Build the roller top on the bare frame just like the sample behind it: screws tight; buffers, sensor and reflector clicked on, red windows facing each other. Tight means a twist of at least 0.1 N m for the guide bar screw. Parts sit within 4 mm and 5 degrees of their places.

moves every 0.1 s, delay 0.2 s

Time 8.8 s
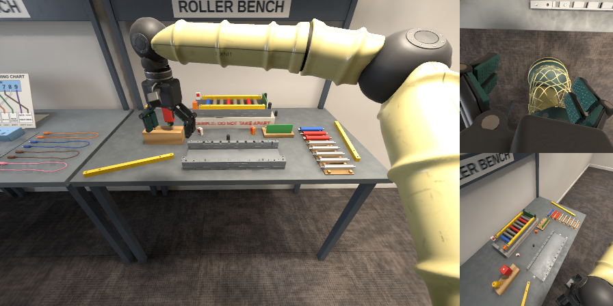C537 R459571373500600501597501476112e575520337

hold
B504500501
B514500505
B528500511
B540501516
B550501519
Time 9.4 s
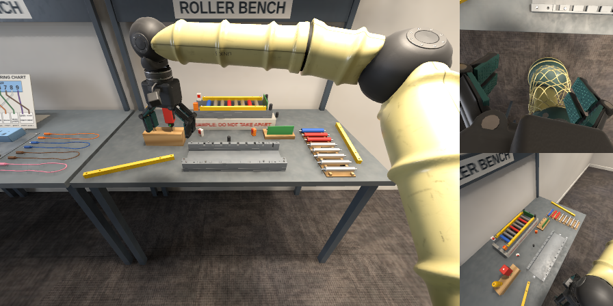C537 R459570373500600501597501476112e575520336

B556501520
R500500500 B559501522
B558501522
B554501520
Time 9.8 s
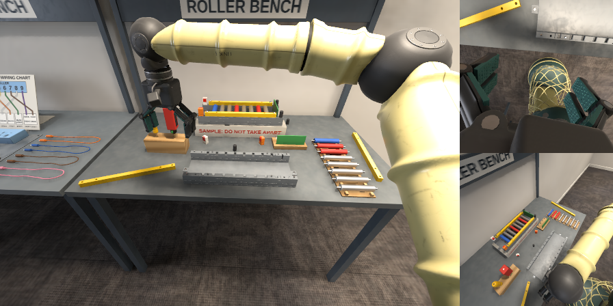C537 R459571373499600501597501476112e575520334

R499499499 B546501517
B535501513
R500499498 B521500507
hold
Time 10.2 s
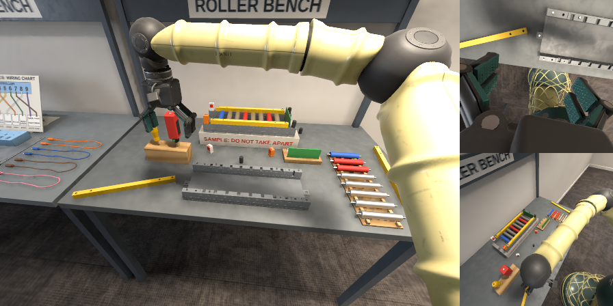C537 R459571373499600501597501476112e575520335

hold
hold
hold
hold
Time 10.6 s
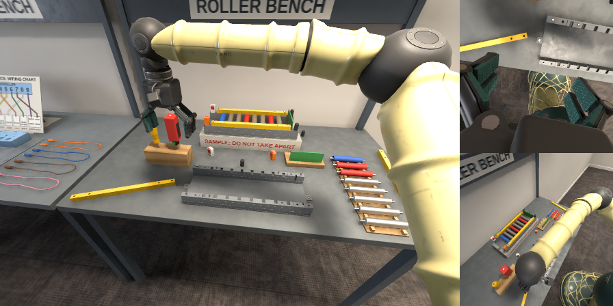C537 R459571373500600501597501476112e575521338

hold
R513499496500500500460 B500500500
R528500493500501500460
R545500490500504500460
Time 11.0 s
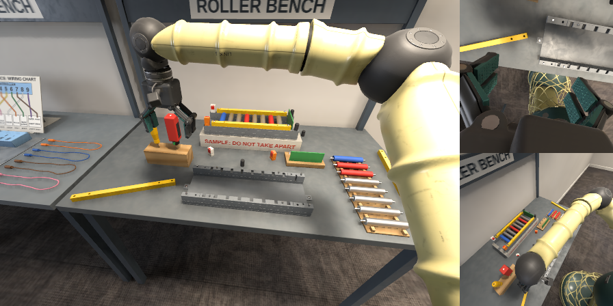C537 R460571372500600501597501476112e575521337

R556499486500507500460
R561499485500510500460
R564499485499514500474
R566499484499516499500
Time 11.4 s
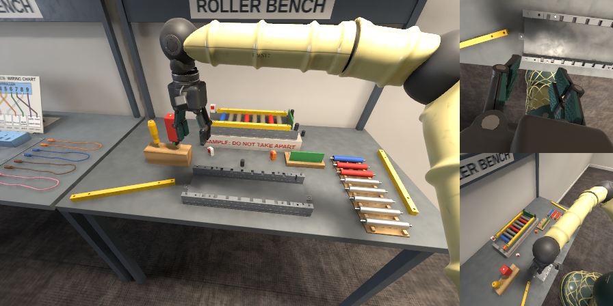C537 R480571368499600502595501469054e592520333

R566499483499517499500
R565499483499517499500
R565499484499517499500
R565499485499517499500
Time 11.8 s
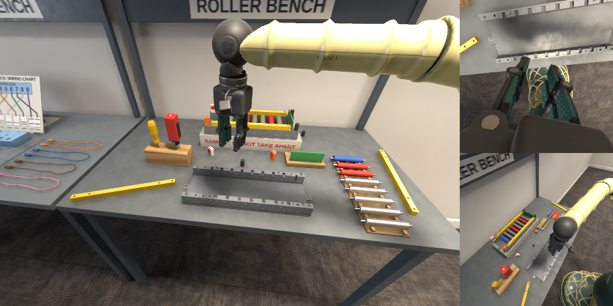C537 R508571361499600501585501447032e618519321

R565499484499517499500
R566499484499517500500e550512456
R566499484499517500500
R566500485500517499500
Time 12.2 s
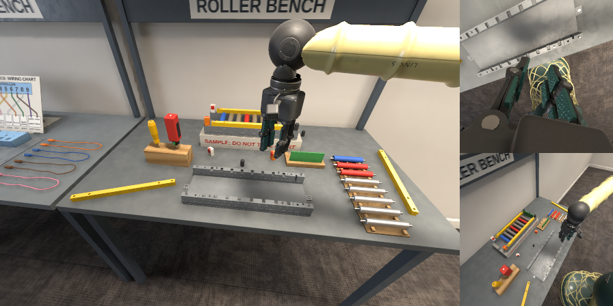C537 R536571354500600501569501428032e641520304

R565499484500517498500
R564499484499517499500
R565499485499517499500e534519450
R566499485499517499500e531521450
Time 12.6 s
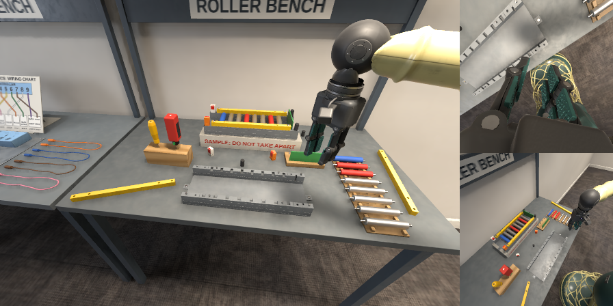C537 R564571348500600501549501413032e661526283

R565501484499517499500e528523450
R564505484500517499500e525526451
R562512485500517499500
R558525486499517499500
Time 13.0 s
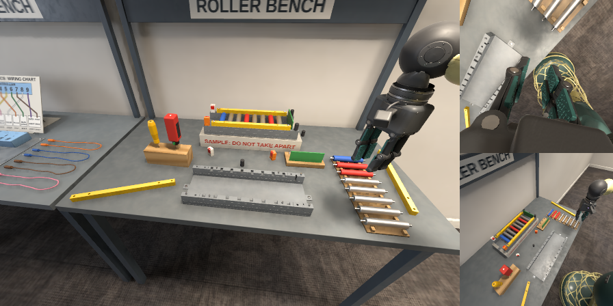C537 R592572341499600501526501403032e675535261

R551538488499517499500
R539550491500516499500
R528557493500513499500
R518558495500509499500
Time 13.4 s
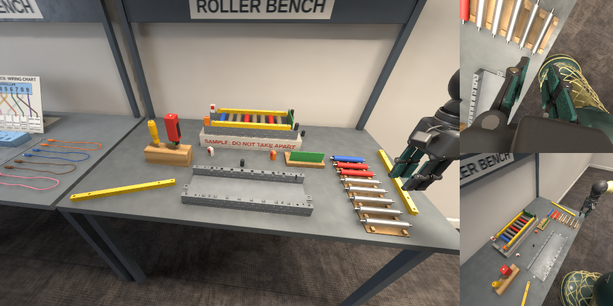C537 R616585336499600500501500400032e684548241

R510554498500506499500
R503543499
R500529499
R499514500e501507500
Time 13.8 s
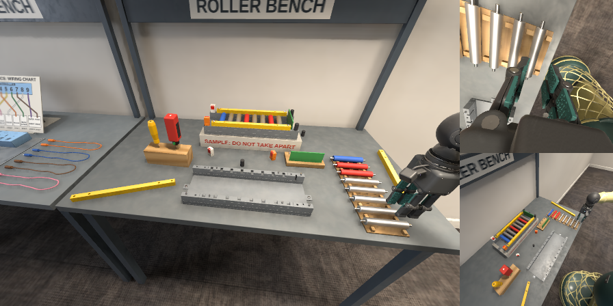C537 R623609334500600500489500401032e687559233

R500504500e501505499
hold
hold
hold
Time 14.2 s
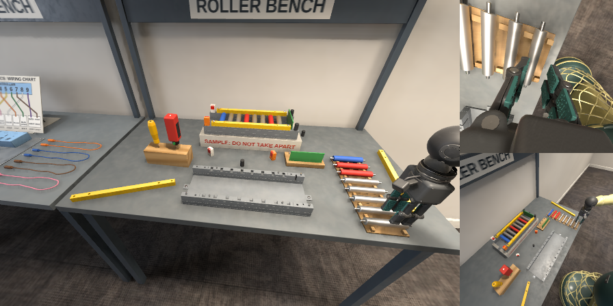C537 R623614334500600500489500401032e687562233

hold
R499499500
R498499501
hold
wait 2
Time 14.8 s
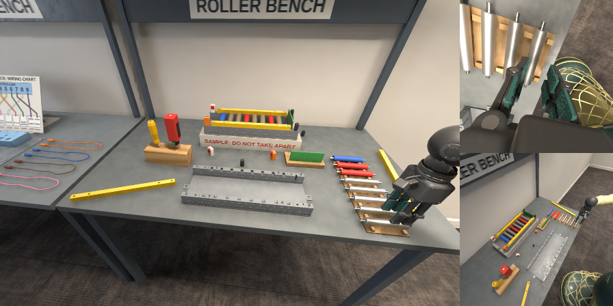C537 R623614334500600500489500401032e687561233

R501508501
R502517503
R503523504
R502523504
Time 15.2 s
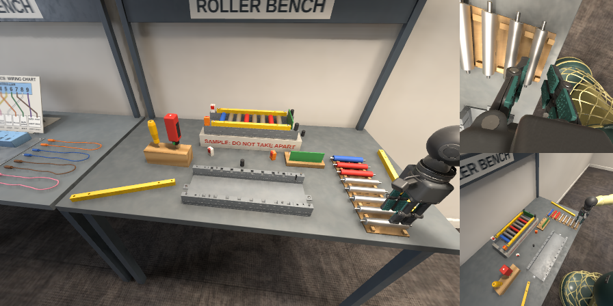C537 R623615335500600500489500401032e688562233

R500519502
R499514500
R499508499
R500502500
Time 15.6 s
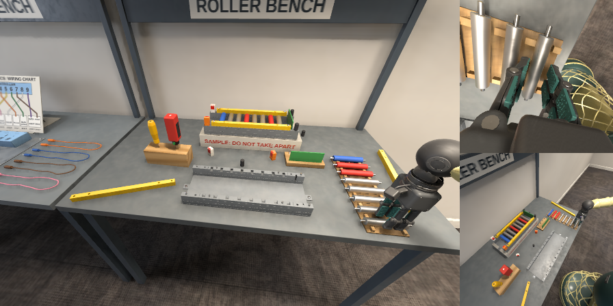C537 R624625336500600500489500401032e688564234

hold
hold
R499499500500500500468
hold
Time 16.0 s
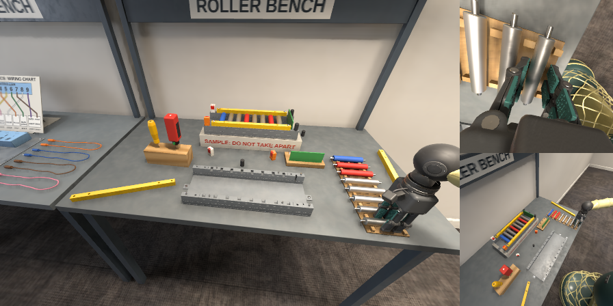C537 R624627336500600500489500401032e688564234

hold
hold
R499498500
R499488500
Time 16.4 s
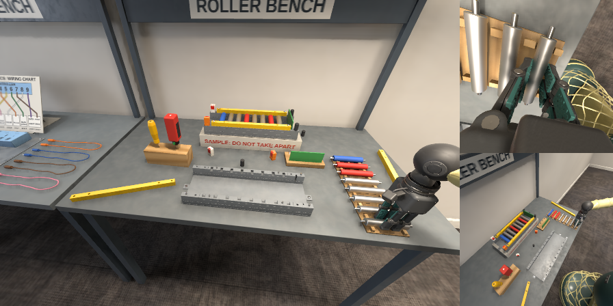C537 R624627336500600500489500401023e688564234

R497475502500498500500
R485466506500492500500
R473464511500486500500e494483526
R465472515500479500500e492482534
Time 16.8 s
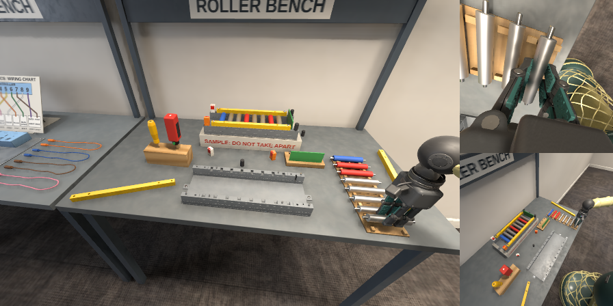C537 R623620337500600500491500400023e687563234

R462482516499474500500e491483538
R460489517500471500500
R459493517500471501500
R459496517500471501500
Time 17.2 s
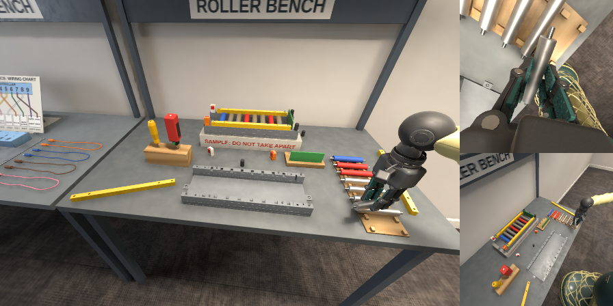C537 R608610343500600500524500403023e684555248

R460498517500472501500
R460499517501472500500
R460499517501471500500e483494539
R459499517500471501500e481496540
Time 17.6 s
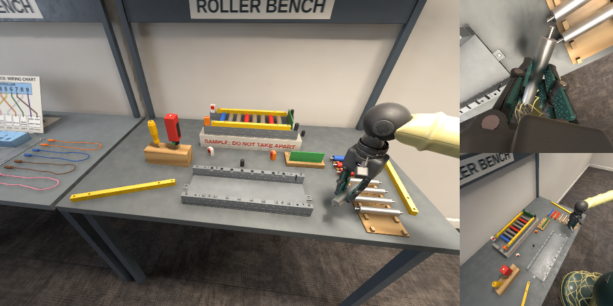C537 R591608350500600499563499422023e678549265

R459500517500472501500e480496539
R459501517500472501500e478497539
R459501517500472501500e477498538
R459503517501476500500e475499538
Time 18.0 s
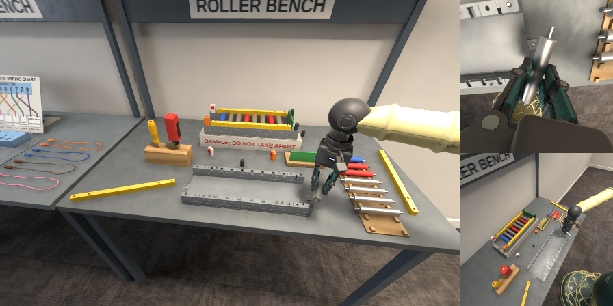C537 R573608357500600500590500456023e669546282

R460506517501481500500
R470510512500489500500
R483512507500496501500
R494508503
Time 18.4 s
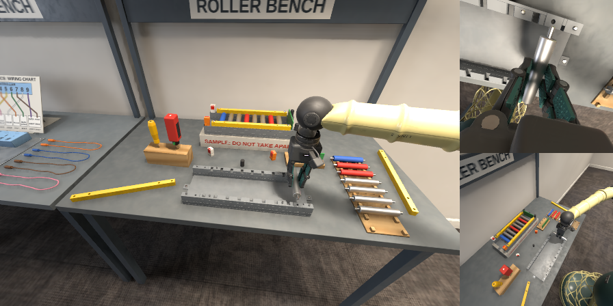C537 R556611364501600500599499488023e658546299

R499502500
hold
hold
hold
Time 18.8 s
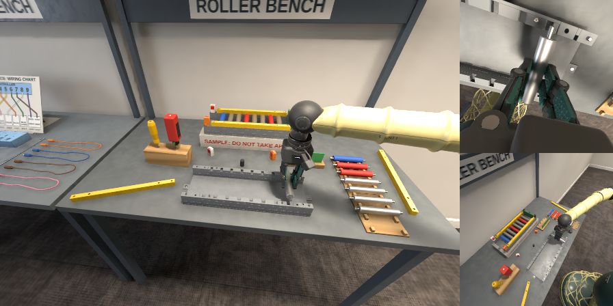C537 R553614366500600500599500489023e655547303

hold
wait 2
R501500499
hold
R500499500
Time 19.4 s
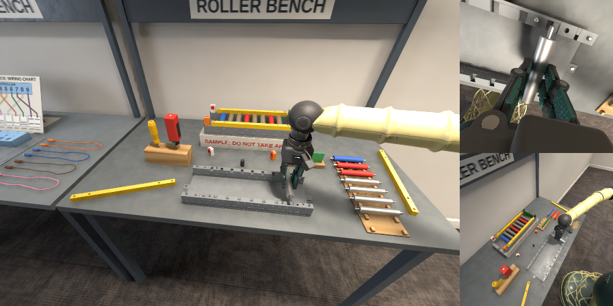C537 R553613366500600500599500489023e656547303

hold
R499501501
R499506501
R498509502
